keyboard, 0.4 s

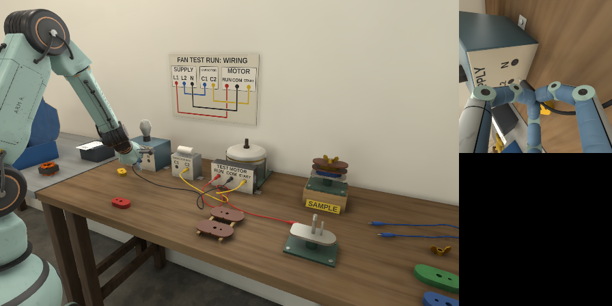R -387 424 1041, -1 71 71, -50 61 -62, 2, tips 0 -8 129, 8 3 133, -10 3 132. Base. Camera 489, 0 34 94, 100 -1 0

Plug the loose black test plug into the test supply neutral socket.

> d5 f12 w12 i1 e3 x2
